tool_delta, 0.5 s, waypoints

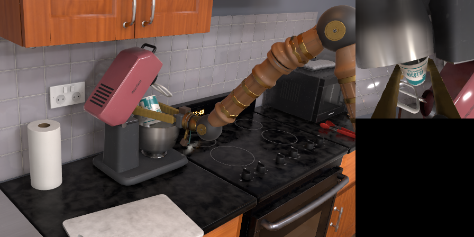R -86 567 1550, -76 5 65, -65 -3 -76, 87. Camera 806, 3 36 93, 100 -8 0

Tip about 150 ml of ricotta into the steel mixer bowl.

R502499500500500500489
